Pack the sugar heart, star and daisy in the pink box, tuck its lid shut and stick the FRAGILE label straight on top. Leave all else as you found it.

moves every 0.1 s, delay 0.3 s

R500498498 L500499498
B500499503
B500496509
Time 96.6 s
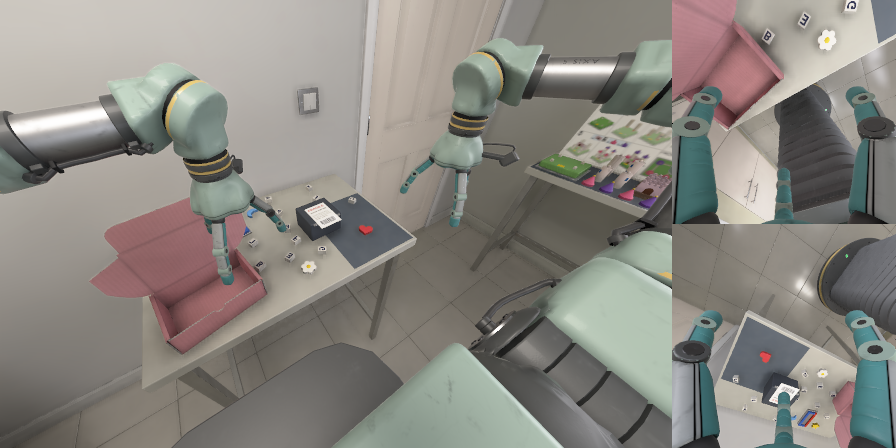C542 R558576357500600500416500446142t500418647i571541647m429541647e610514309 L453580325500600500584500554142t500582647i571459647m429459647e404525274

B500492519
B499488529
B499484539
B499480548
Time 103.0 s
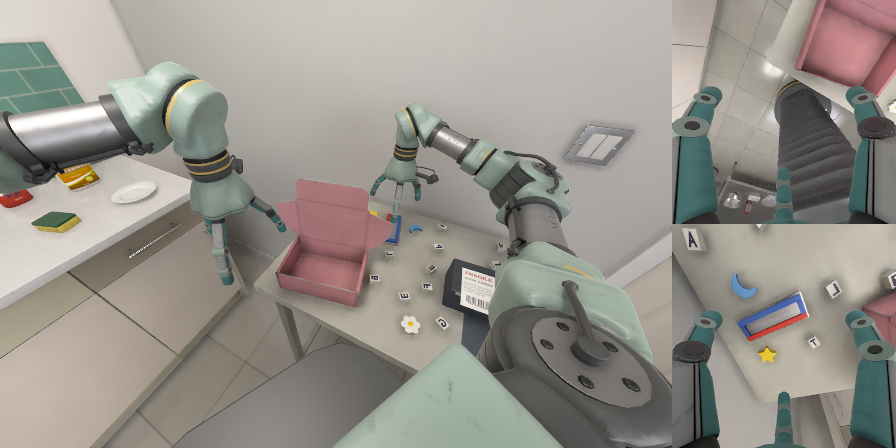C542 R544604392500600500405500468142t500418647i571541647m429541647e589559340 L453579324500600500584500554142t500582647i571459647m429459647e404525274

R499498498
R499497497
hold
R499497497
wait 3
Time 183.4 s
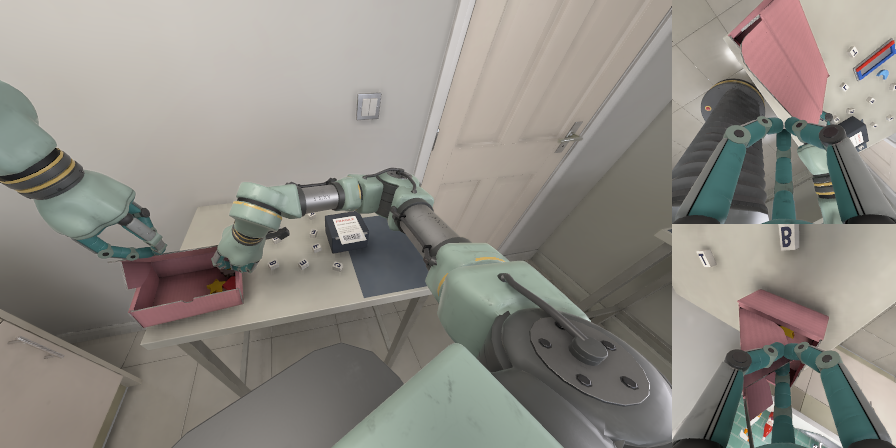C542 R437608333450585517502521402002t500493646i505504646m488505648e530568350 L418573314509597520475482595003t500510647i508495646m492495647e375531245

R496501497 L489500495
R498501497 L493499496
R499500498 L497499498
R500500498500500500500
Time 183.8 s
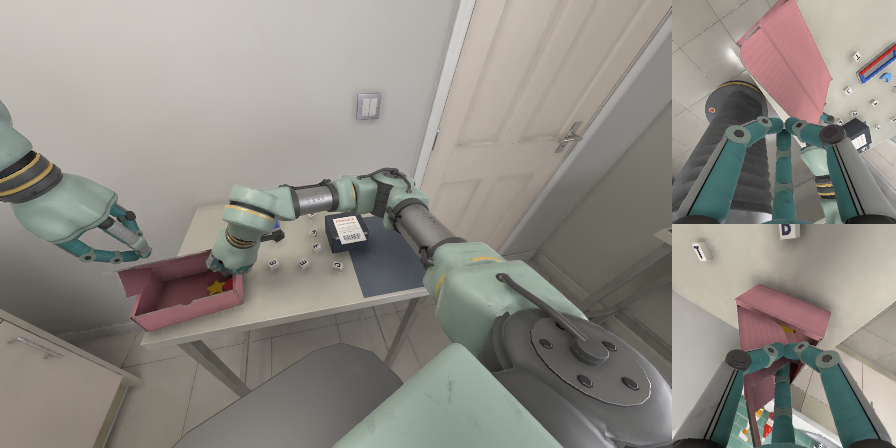C542 R435609332450585517502521402003t500493646i506504646m487505648e528569350 L413573312510598520476483596003t500510647i508495646m492495647e374532241

hold
hold
R500499499
hold
hold
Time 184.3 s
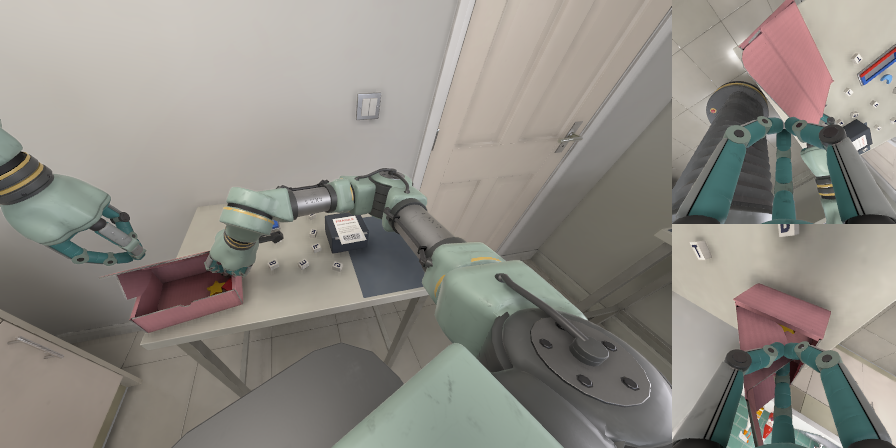C542 R435609331451585517502521402003t500493646i506504646m487505648e527569350 L412573312509598519476483596003t500510647i508495646m492495647e373532241

L500499498
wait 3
L491500496501502500500
L479502493501504498500
L458505487502507496500
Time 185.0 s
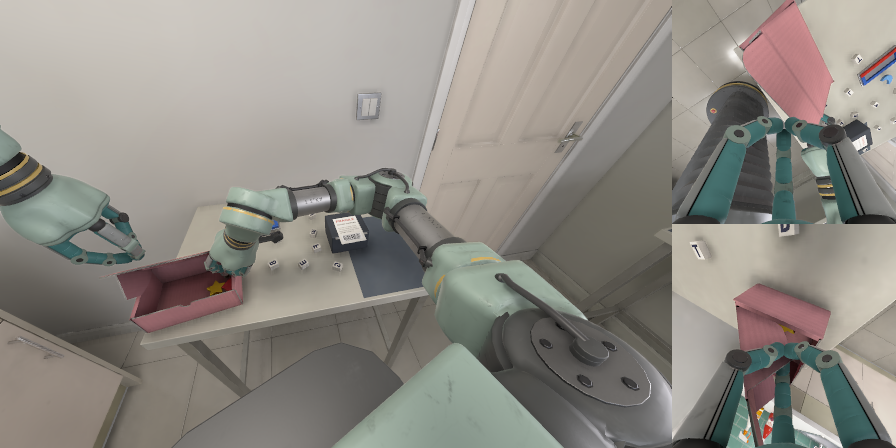C542 R435609331451585517502521402003t500493646i506504646m487505648e527569350 L412573311509598519476483596003t500510647i508495646m492495647e373532240

L443508484503510494500
L434515484505512493500
L435525487506512493500
L445539495506512493500
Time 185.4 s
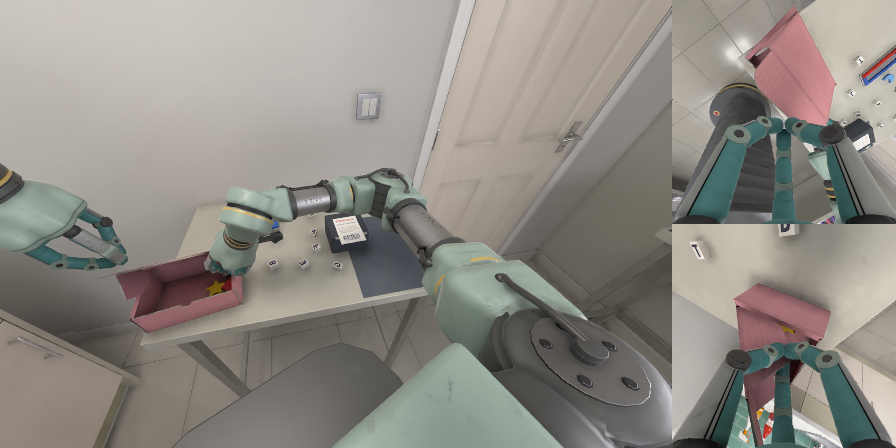C542 R435609331451585517502521402003t500493646i506504646m487505648e527569350 L400575308515597521483482597003t500510647i508495646m492495647e368535232

L456550502506512493500
L471561511507512493500
L482567517508512493500
L490570520509512492500
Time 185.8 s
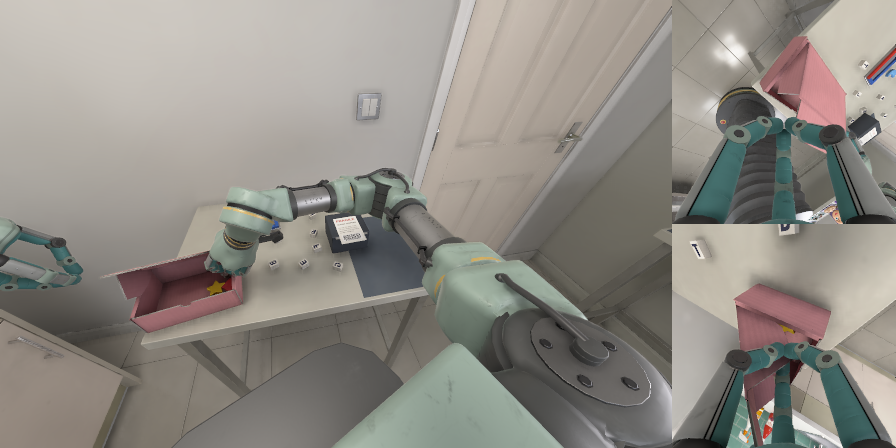C542 R435609332451585518502521402003t500493646i506504646m487505648e527569350 L379589306529593525497475597003t500510647i508495646m492495647e364545222

L494569521509511491500
L498563519509509492500
L503553516507507494500
L509535512505505497500
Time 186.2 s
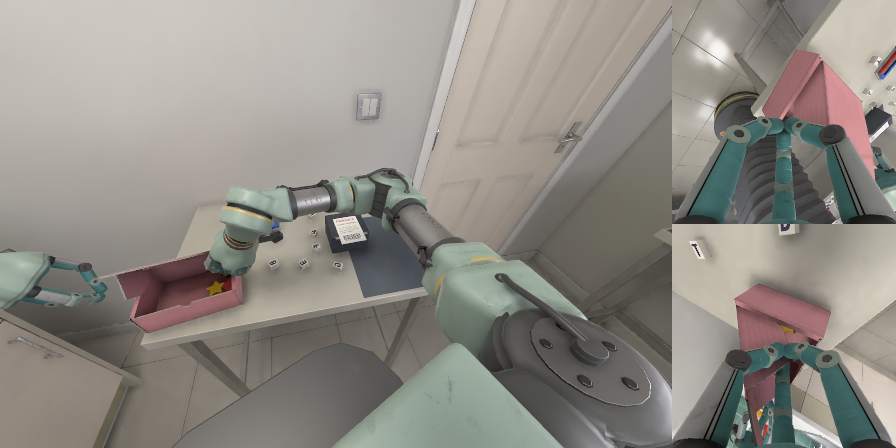C542 R435609332451585517502521402003t500493646i506504646m487505648e527569350 L375611312540587528506467594003t500510647i508495646m492495647e365560226

R502500500 L514519509
R505500501 L517507506
R509500502 L518501505
R513499504 L518499505
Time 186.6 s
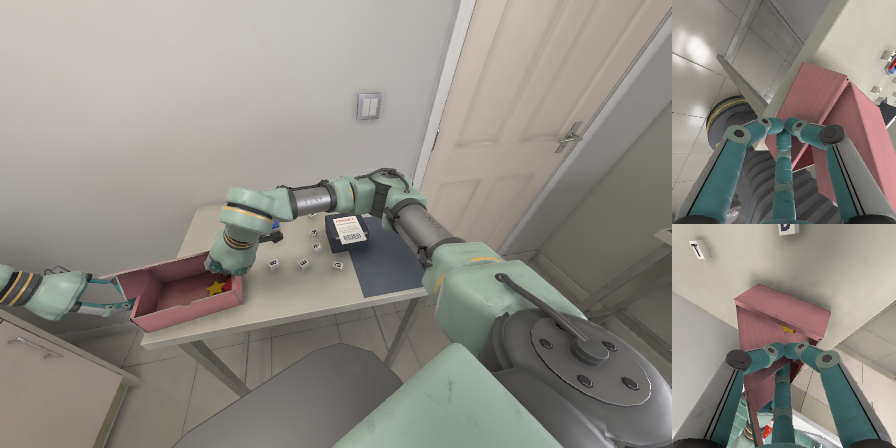C542 R435609331451585517502521402003t500493646i506504646m487505648e527569350 L376626317547583531511460591003t500510647i508495646m492495647e368570231

R515499505 L519498506
R516499505 L519498506
R517499505 L520498506m499501500
R516499505 L519498506
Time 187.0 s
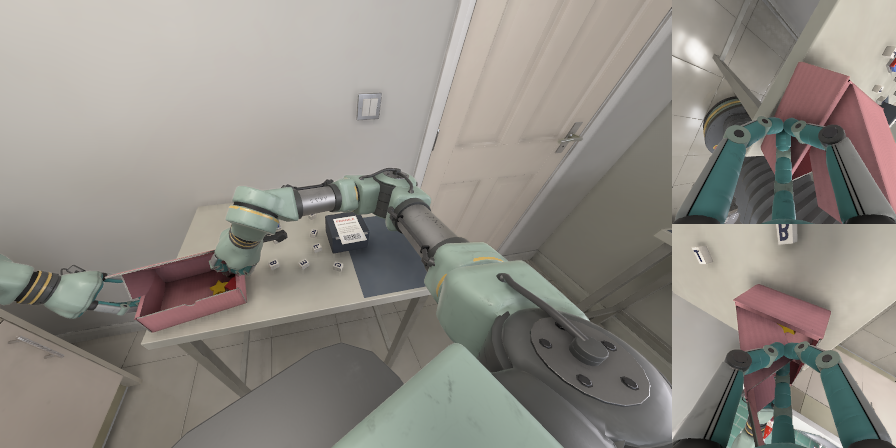C542 R438609333451585517502521402003t500493646i506504646m487505648e531569351 L382627319547583531511460591002t500508646i508495646m492494647e368571232

R516499505 L519498506t500503502
R515499505 L518498505
R514499504 L516498504m499501500
R511499503 L508496501t500504501m499501500
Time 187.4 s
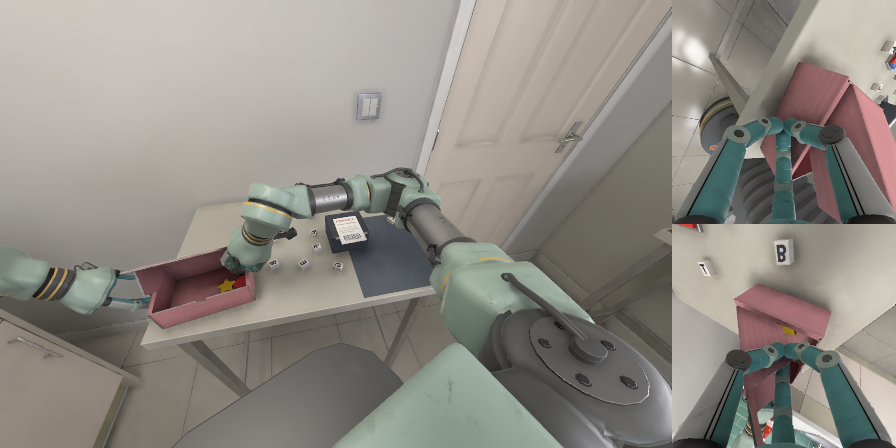C542 R444609335451585518502521402003t500493646i506504646m487505648e537569351 L387627321547583531511460591002t500508646i508495646m492495647e369572233

R507500502 L499490496499499500500
L494475490497497502500
R502500500 L494458484495494505500t500501500
L500442480493492508500t500498500m500499500
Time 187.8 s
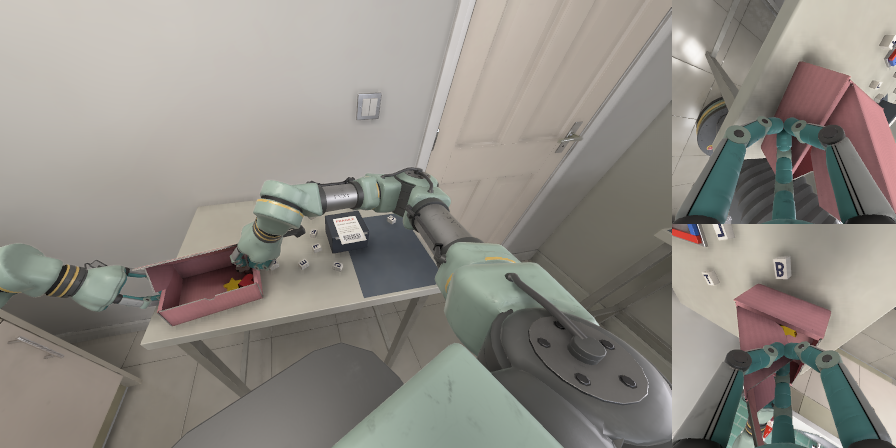C542 R447609336450585517502521402003t500493647i506504646m487505648e541569351 L390626322547583531511460591004t500511647i508495646m491496647e369572233

L505432477492490509500
L509427477492489509500
L512427478492489509500
L521431483492489508500
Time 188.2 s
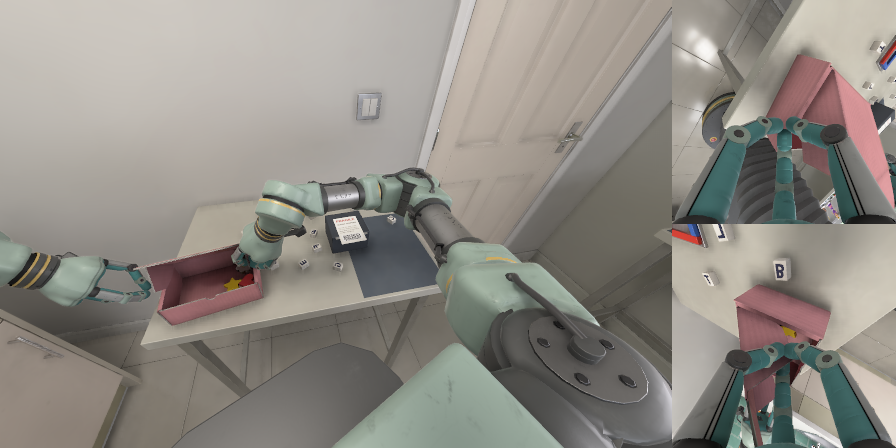C542 R448609336450585517502521402003t500493646i506504646m487505648e542569351 L389609316538588528505467594004t500510647i508495646m491495647e366560229

L532437488493489507500
L546447496494489507500
L556459503495489507500
L565474512495489507500
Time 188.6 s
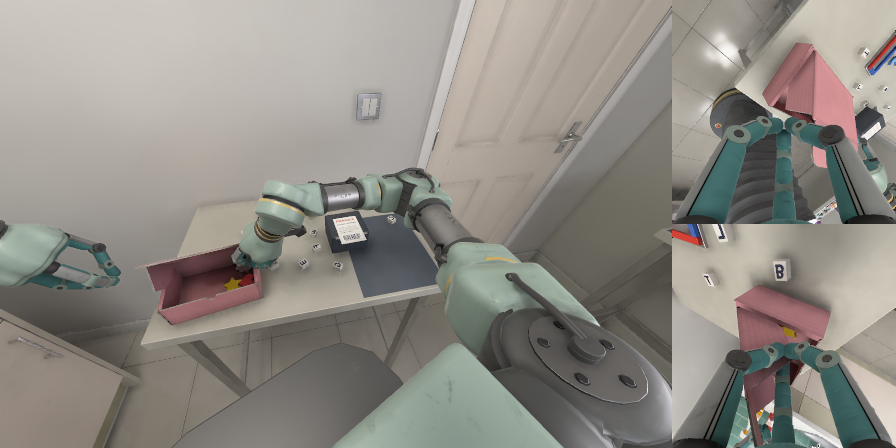C542 R448609337451585517502521402003t500493646i506504646m487505648e542569352 L394585310525594524495476597003t500510647i508495646m491495647e366544228

L567487517496489507500
L558496517497491506500
L542499512498493504500
L523499506
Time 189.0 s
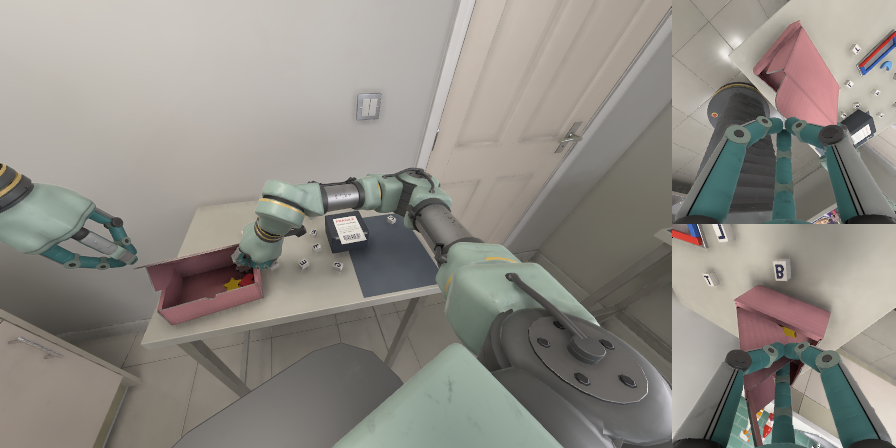C542 R447609337451585517502521402003t500493646i506504646m487505648e541569351 L417574314512597521482481597003t500510647i508495646m491495647e373533241

L509499502500498500500
L502499499
hold
hold
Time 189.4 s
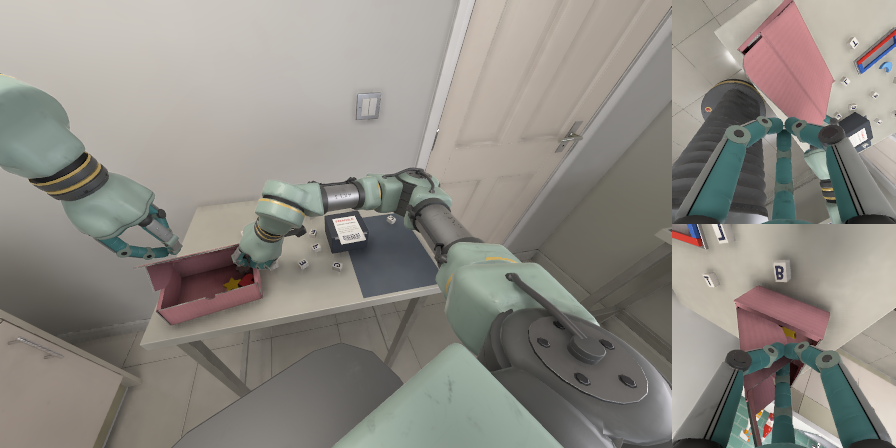C542 R447609336450585517502521402003t500493646i506504646m487505648e541569351 L425574316508598520478482596003t500510647i508495646m491495647e378531249

L500504500
R500499499 L500510501500499500500
L500517501
R498499498m509497496 L500520501
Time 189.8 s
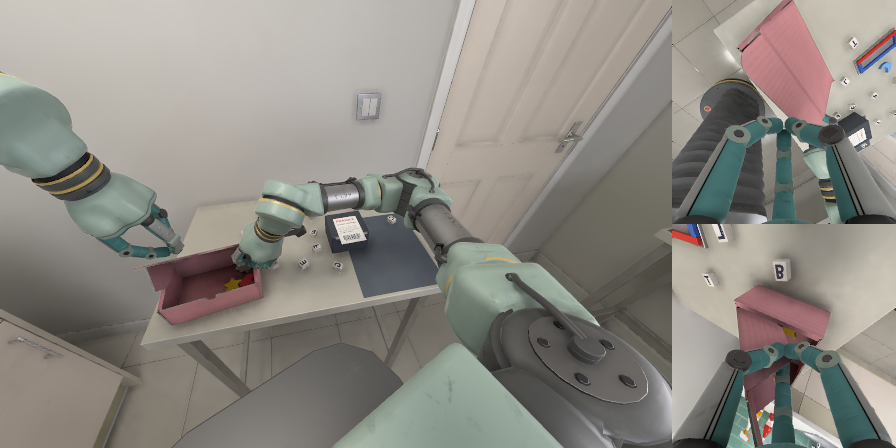C542 R448609337451585517502521402003t500493646i506504646m487505648e541569351 L425575316509598520478482596003t500510647i508495646m491495647e378531250

Rt500499499i501500499m506499497 L501519500
Rt500492500i507503500m500502498 L502515499
Rt500488500i511506501m496505498 L502509498500501500500
Rt500488501i510505501m495505499 L502505497
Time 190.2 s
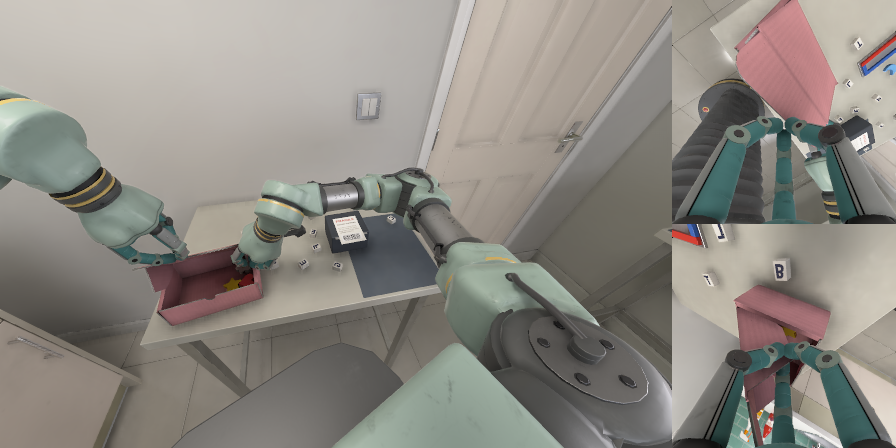C542 R447609336451585517502521402003t500493646i506504646m487505648e541569351 L425581317509598520477482596003t500510647i508495646m491495647e378535250

Rm495505500
Rm497502500 Lt500500499i501501500
hold
hold
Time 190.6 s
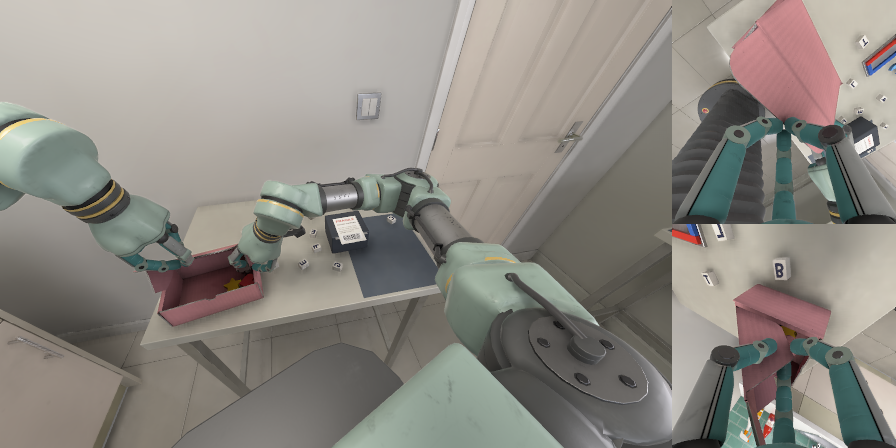C542 R447609336451585517502521402023t500480647i516509646m483510647e541569351 L425584317509598520477482596003t500510647i508494646m491495647e377537250

hold
Li501502501
Rt500496500i504503500m497502500
R502498497t500488500i512507500m489506500
R504496495t500480500i518510500m483510500
R509493491t500476500i522513500m478513500 Lt500499500i502502500
R514490487t500476500i522513500m478512500 Lt500499501
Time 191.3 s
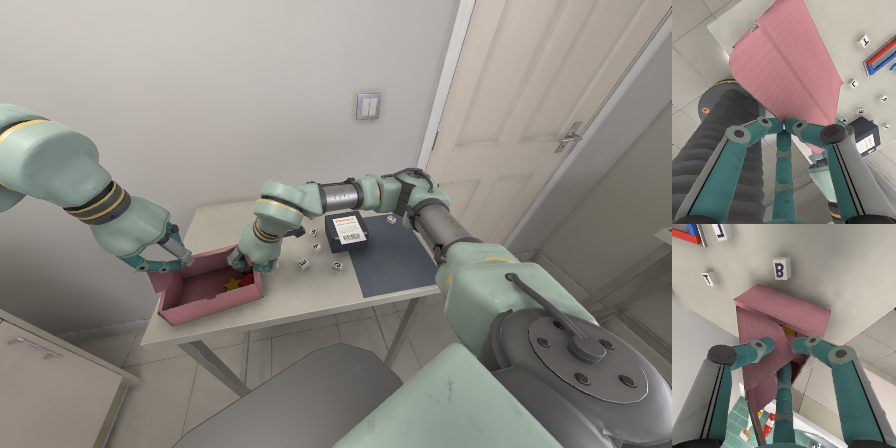C542 R447609336451585517502521402029t500477647i519511646m481511646e541569351 L425584316509598520477482596003t500510646i508495647m491495647e377537250

R524489489i515509500
R532489495500499500500
R534487509500497500500m497502500
R530486523499494499500
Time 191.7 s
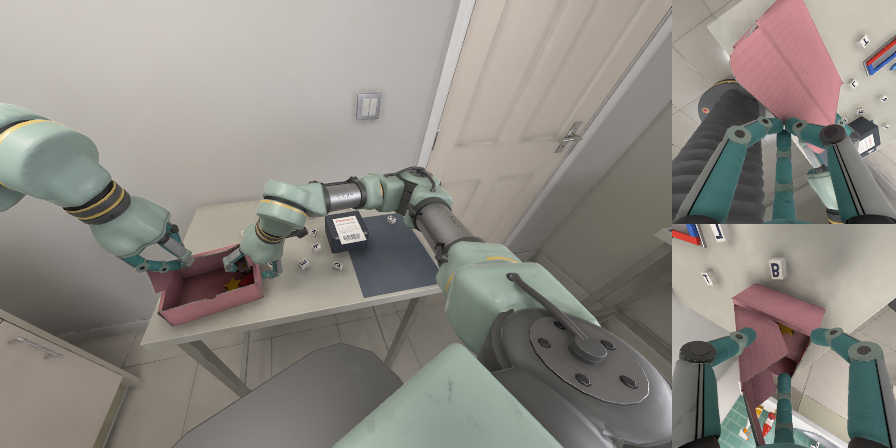C542 R450607333450585517502521402085t500449647i543525647m457525647e543568352 L425584316509598520477482596003t500510647i508495647m491495647e377537250

R522483538498491499500 Lt500499499
R513482546498489500500 Li502502500
R502484549498488501500
R492488548499487501500
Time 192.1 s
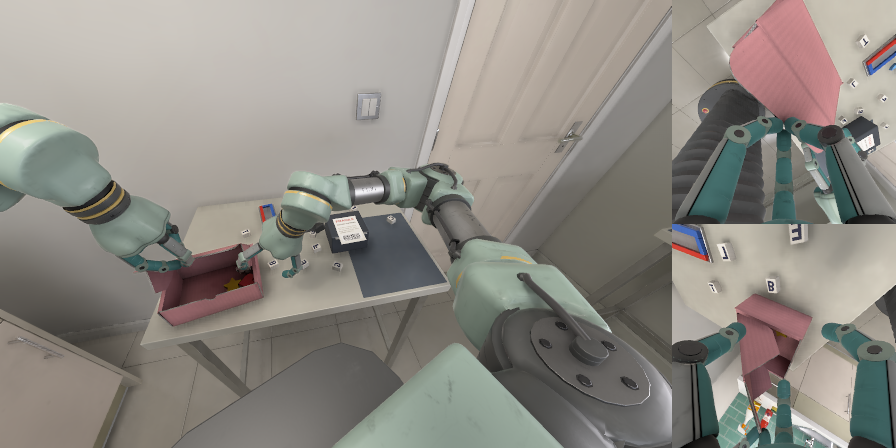C542 R461603337450585515507521402096t500444647i548528647m452528647e557565351 L425584317509598520477482596003t500509647i508495647m491495647e377537250

R479493545499487501500
R470497542500487502500
R463502537500488503500
R460504532500488503500
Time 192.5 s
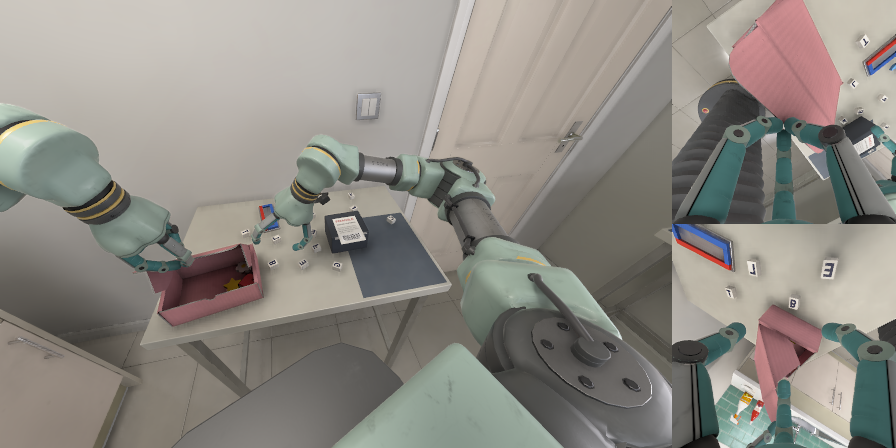C542 R461598354448585505521518404096t500444647i548528647m452528647e559563351 L425584317509598520477482596003t500509647i508495646m491495647e377537250

R455507522500488504500 Li502503501
R452509511500488504500
R449512502500488505500 Lt500500499
R448513496500488506500 L500500499
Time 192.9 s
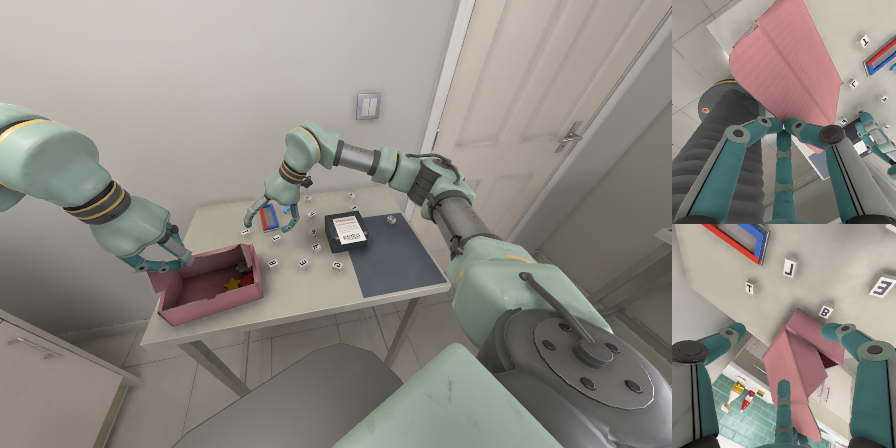C542 R448599367446584496535518408096t500444647i548528647m452528647e545564352 L425584316509598520477482596003t500509647i508495646m491495647e377537250

R448515491500489507500 Li502503500
R449515487500489507500 Lt500499500
R451515482500489508500
R453516479500489508500
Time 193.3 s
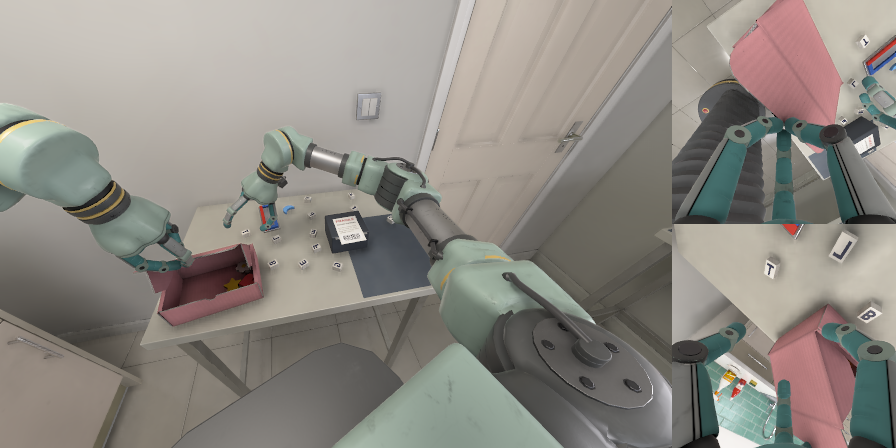C542 R430603368442580486548520414096t500444647i548528647m452528647e527567350 L425584316509598520477482596003t500510646i508495647m491495647e377537250

R455516477499489509500 Lt500499500
R458515477499490509500
R467511479500492507500
R479508482502494505500
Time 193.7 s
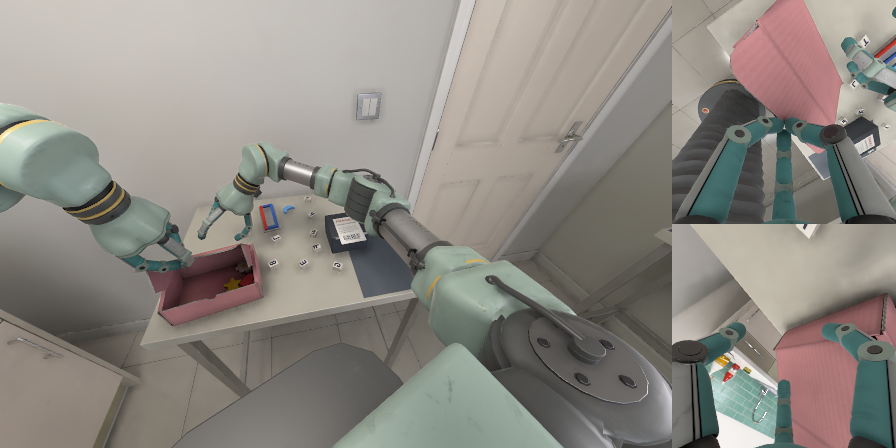C542 R413609362437575478557524421096t500444647i548528647m452528647e512572345 L426584316509598520477482596003t500510647i508496647m491495647e377537250

R491503486502496502500
R499501488502497501500
R503499491502498500500
Li503502501
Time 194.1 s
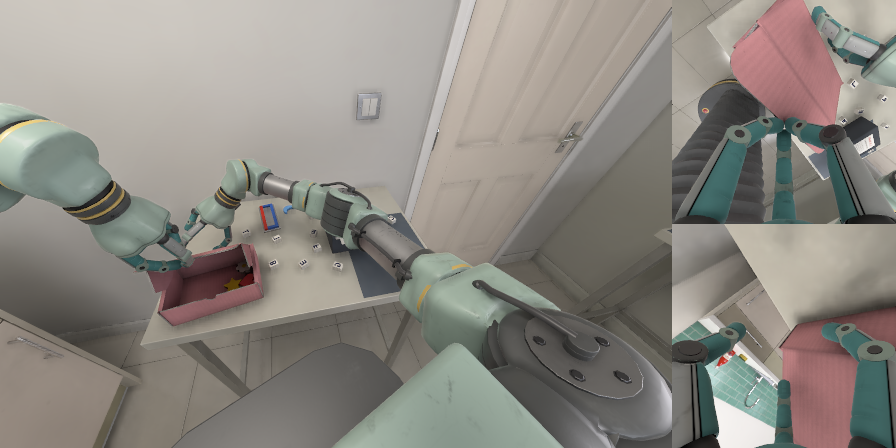C542 R401613354434570471563529428096t500444647i548528647m452528647e504575340 L426584316509598520477482596003t500510647i508496646m491495647e377537250

hold
R501498498
R501498498 Lt500498500
Li503502500
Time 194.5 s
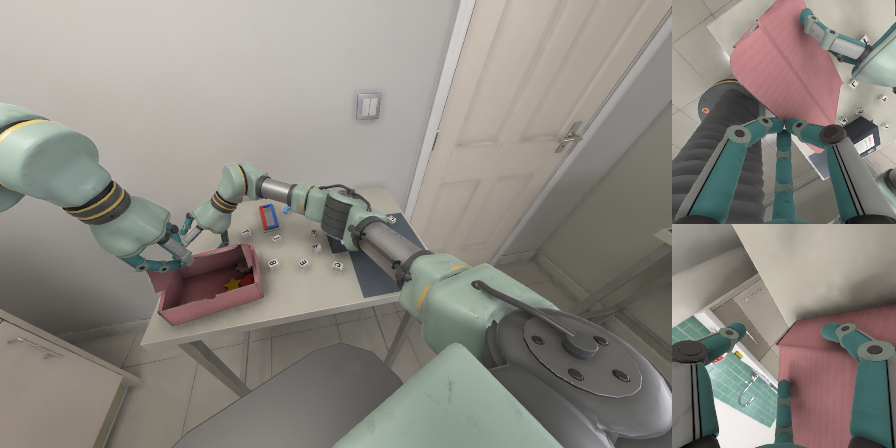C542 R401614352435570471564530429096t500444647i548528647m452528647e505576341 L426584316509598520477482596003t500510647i508495647m491495647e377537250

hold
hold
Lt500499499
R502499499
hold
Li502502501
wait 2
L501503497503502500500
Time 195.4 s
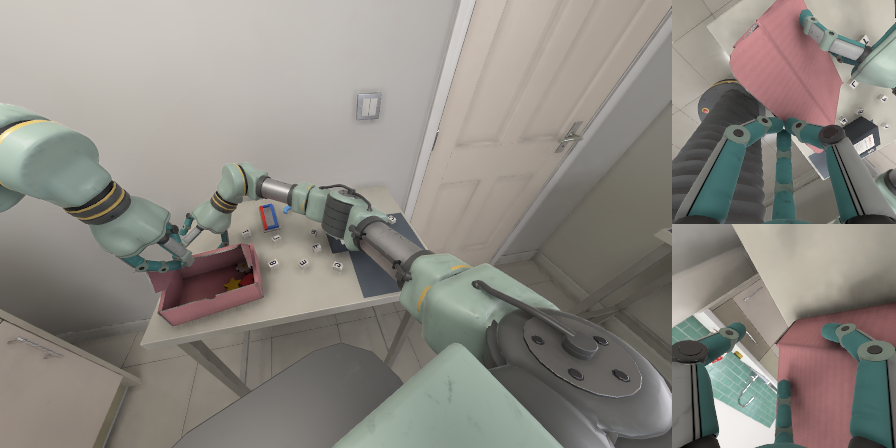C542 R402614352435570471564530429096t500444647i548528647m452528647e505576341 L426584316509598520477482596003t500509647i508495647m491495647e377537250

L502508494507504499500
R502498499 L504515489512508497500
L504519486515510496500
L504519487517511496500
R502498498499501500500 L503517490517511497500
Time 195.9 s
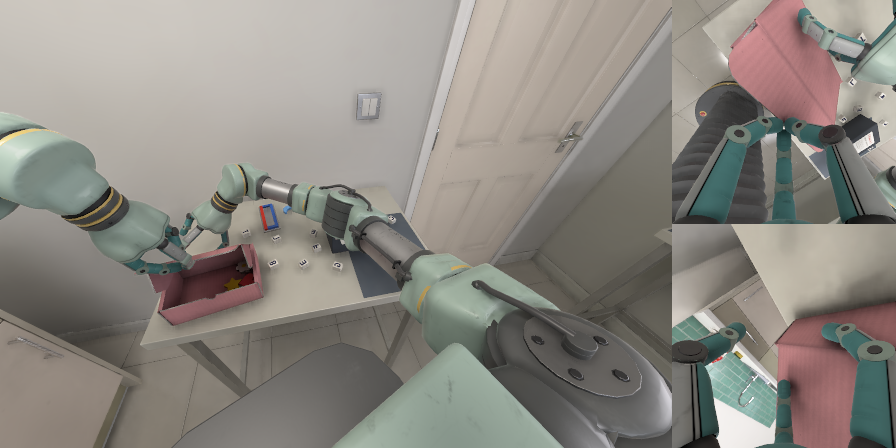C542 R402614352435570471564530429096t500444647i548528647m452528647e505576341 L426586315511596526481476595003t500509647i508495647m491495647e374540247

L502515494517510497500
R503499498498502501500i500501500 L501513497515510498500i504503501
L500514499513509499500t500499499
R502499499499501500500i499503500 L500514500510508501500
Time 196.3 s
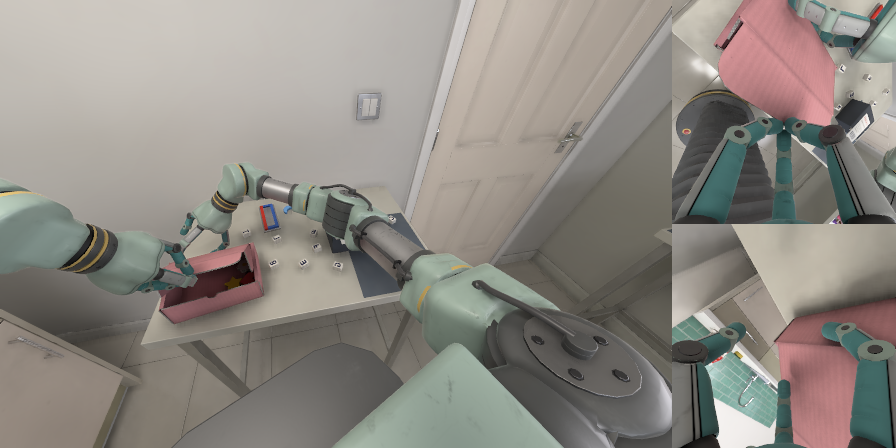C542 R402613352435570471564530429096t500444647i549526647m452528647e506576342 L427593312520587545493456589003t500509647i507494646m491495647e368551237

Ri498504500 L500513501507506501500i506505501
R501499498 L500509502505504501500
Ri497505500 L500506502
Ri497506500 L501503503501501501500t500501501i506507501
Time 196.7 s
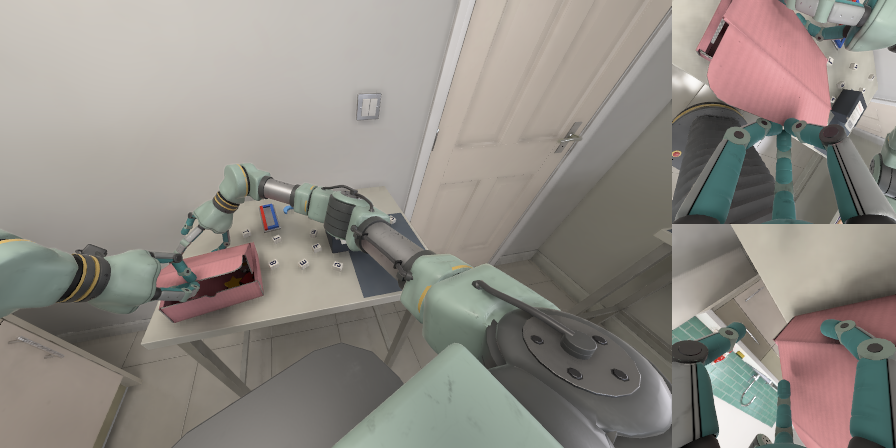C542 R402613353434570471563530429096t500444647i550525647m452528647e506576342 L427596311523582552501446584003t500508645i507492647m491495647e366558231

L501502503i506508501
Ri496507500 Lt500501502i507509501
Ri496508500 Lt500502502
Li507510501
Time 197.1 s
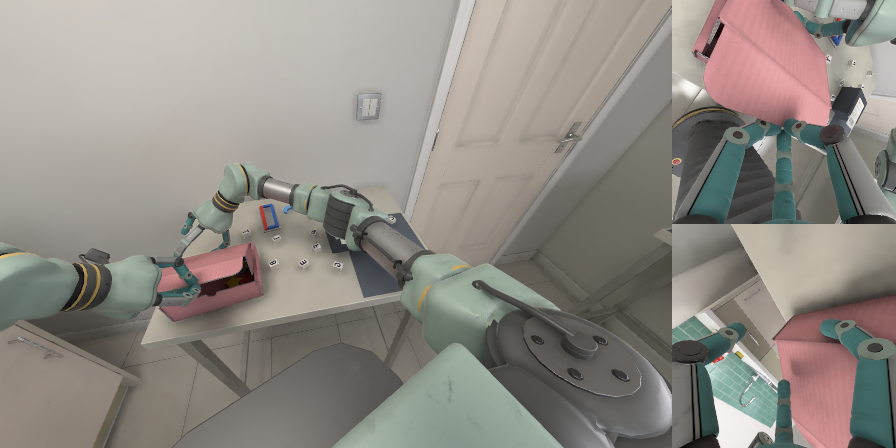C542 R402613353434570471563530429096t500444647i551524647m452528647e506576342 L427598311524581553503445583003t500508645i507492647m491495647e366559230

Ri495509500 Li507511500
L501501503501500500500t500503502
Ri495510500 L501501503503500501500i508512500
Ri494510500 L501501503505500502500
Ri494511499 L501501502508500503500i508513500
L502502502510500504500i509514499
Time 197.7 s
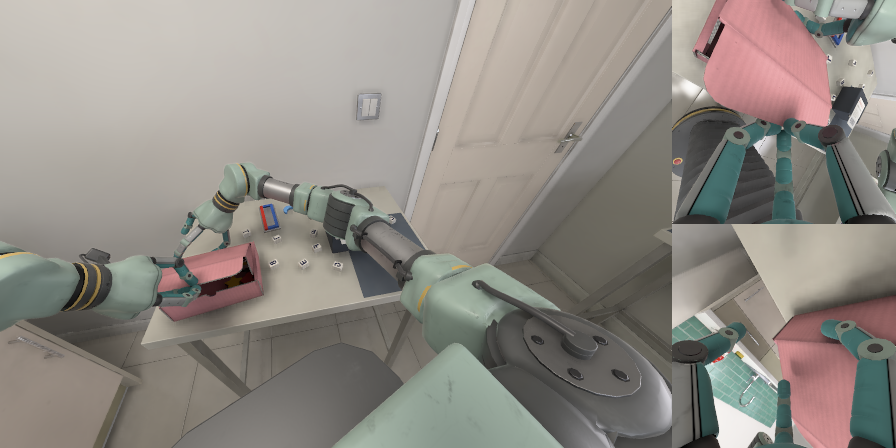C542 R402613353434570471564531429096t500444647i550525647m452528647e506576342 L427598311524581553503445583004t500508646i507492647m491495647e366559229

Ri494511499 L502502501512500505500t500503501
Ri494511499 L502502502513500505500i509514499
Ri494512499 L501502502512500504500t500502501
L501502502510500504500
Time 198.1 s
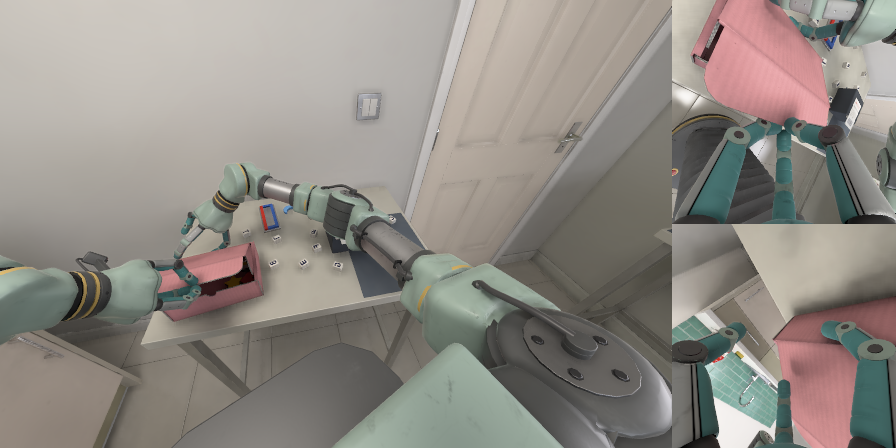C542 R402613353434570471564531429096t500444647i549526646m452528647e506576342 L427598311521577561505437578004t500510647i507493647m491495647e365562227

L501502502506500503500t500500501
Ri493512500 Li510512500
L501501503501500501500t500498500i510512500
hold
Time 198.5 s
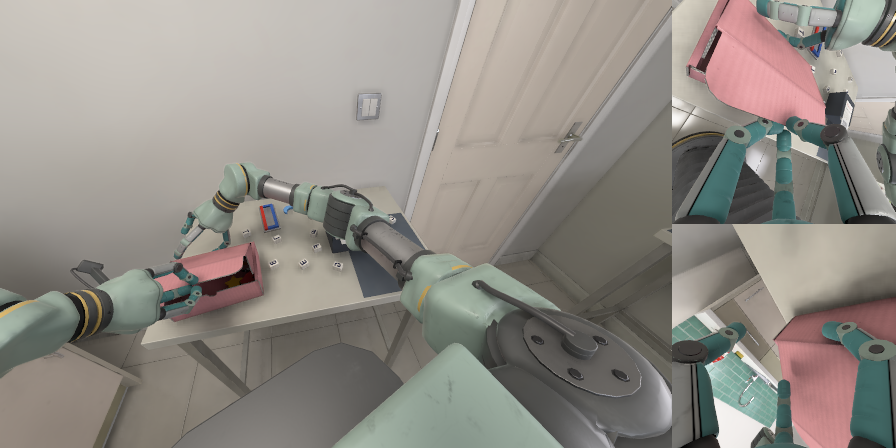C542 R402613353434570471564531429096t500444647i549527646m452528647e506576342 L427598310517568571509427568005t500512647i507496646m491495647e365565224

Ri493511499 Lt500497500
Li511512500
Lt500497499
Lt500496499
Ri493512499 L501503503
L501504503499500500500t500496499i511513501
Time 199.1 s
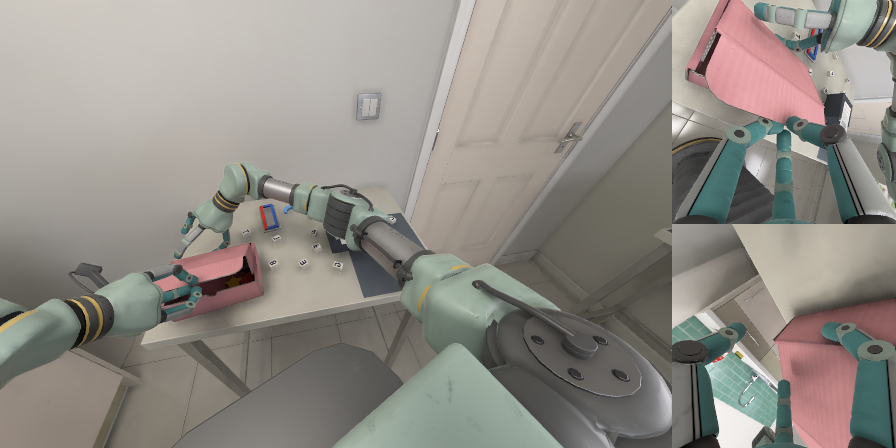C542 R402613353434570471564531429096t500444647i549528647m452528647e506576342 L427598310517568572509427567004t500511648i507495646m491495647e365565223

L501506502498500500500t500495498
L501508501497500499500
L502509501i511513500
L502510501497500499500t500495498
L501509501497500500500i511513499
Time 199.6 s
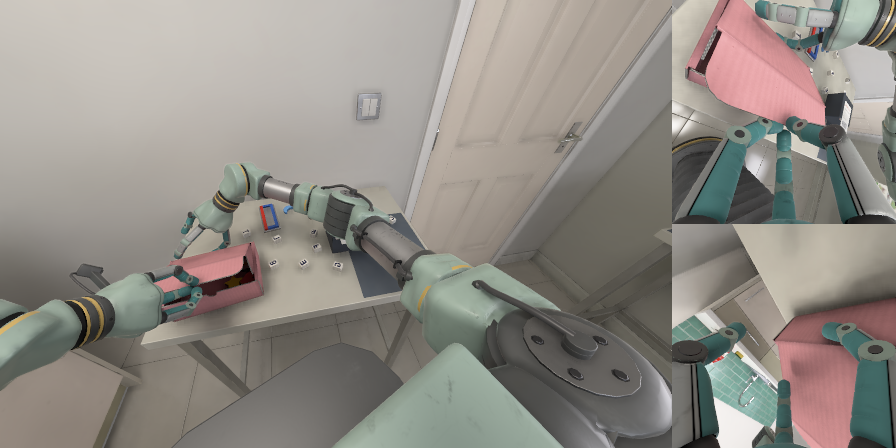C542 R402613353434570472564531429096t500444647i549528647m452528647e506576342 L428599310517568571509427568004t500511648i508495647m491495647e365566223

L501508500497500500500t500494498
L501507500497500500500
L501505501t500494497i509514498
hold
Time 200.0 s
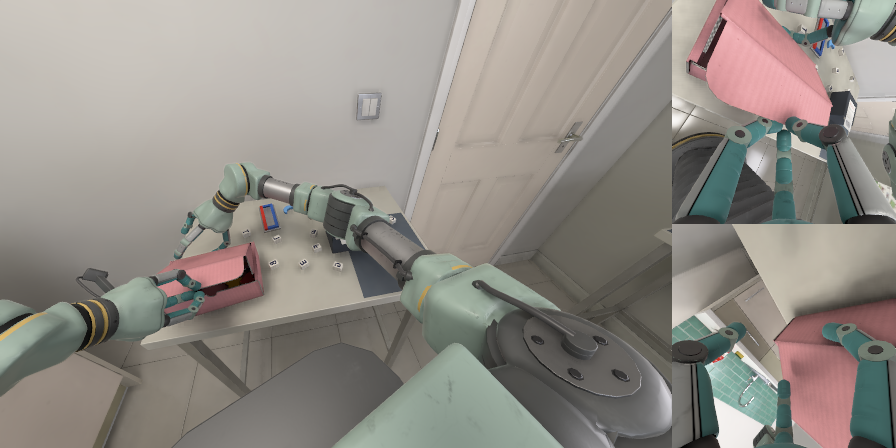C542 R402613353434570471564531429096t500444647i548528647m452528647e506576341 L428602309518570569508429570005t500511647i509494648m491495647e365567223

L501502502t500493497i506516497
Ri494510499 Lt500493497
Li505516497
Li504517496
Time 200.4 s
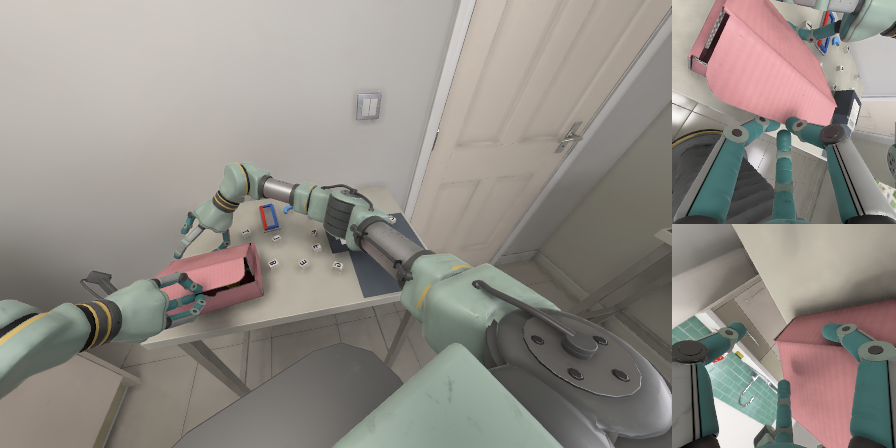C542 R402613353434570471564531429096t500444647i548529647m452528647e506576341 L428603309519571567507430572007t500511647i511493648m491495647e365568223

Lt500492497i503517496
L500502502500501501500
L500504503500502501500t500492496i502518495
L499507504500503502500i501518495
L499509506499503502500t500491496i500519495
Ri494509500 L498509507498503501500i500520494
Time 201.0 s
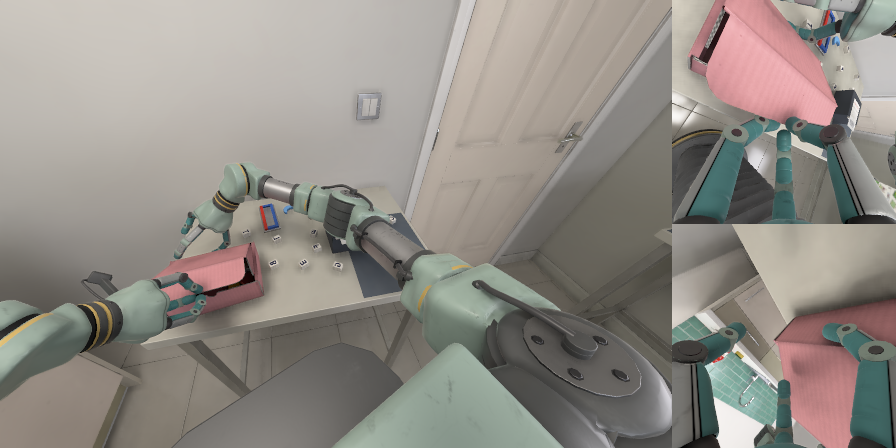C542 R402613353434570471564531429096t500444647i548529646m452528647e506576341 L428604309519571568508430571007t500511647i512493648m491495647e365568223

L498508509496502500500i499520494
L498506510495501499500i499518494
Ri496506499 L498503510494501499500t500497499i499507497
Ri499501500 L498501509494500499500t500503501i497493501
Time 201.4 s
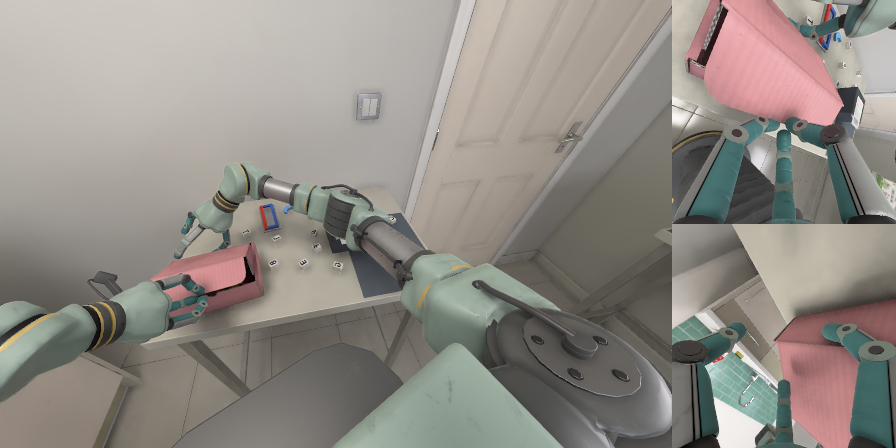C542 R402613353434570471564531429096t500444647i548530647m452528647e506576341 L427607310521572566511431572003t500508646i511499647m491495647e365569223

Ri500499500 L498499509494500499500t500504502i497489503
Ri502496500 L498499509495501499500t500504502i497490502
Ri504493501 L497498510496503500500i497493501e502492510
Ri505493501 L497499510499509504500
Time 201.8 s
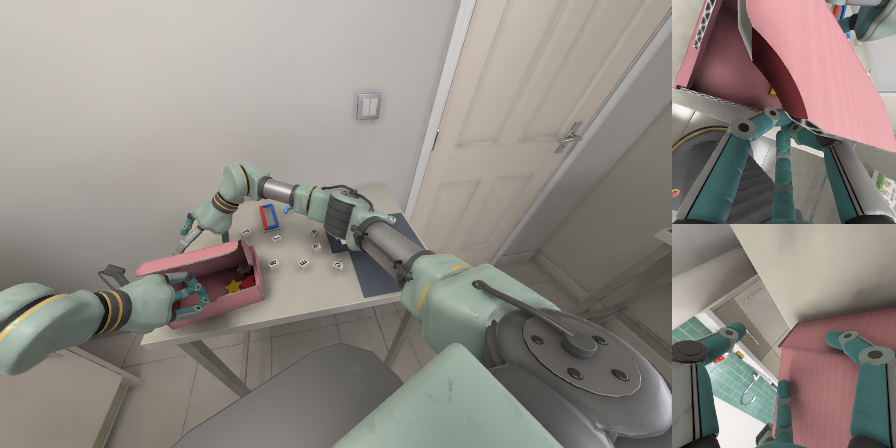C542 R402613352434570471563529428097t500444647i543537646m452528647e506576341 L426608314522576561510436576005t500505645i513507645m491494647e366568227

Ri504495500 L496499510501514509500t500502500i498498500
L497500508502516511500i498498500
L497500507502514509500i497497500
L500500504501509506500
